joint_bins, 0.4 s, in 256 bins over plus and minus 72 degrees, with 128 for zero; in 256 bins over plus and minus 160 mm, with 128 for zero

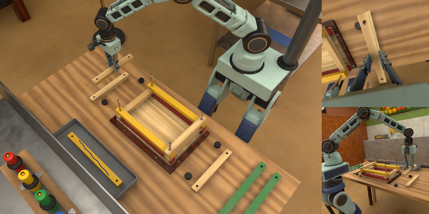R joints 49 50 -6 75 5 55 -55, 394 -485 134, 0 -1 -100, -2 -100 1, 27. Torso joints 401. Base. Camera 940 347 1154, -42 -40 -81, -68 73 -1

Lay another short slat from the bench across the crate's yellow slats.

113 104 128 155 126 125 141 1 128 128 128 128
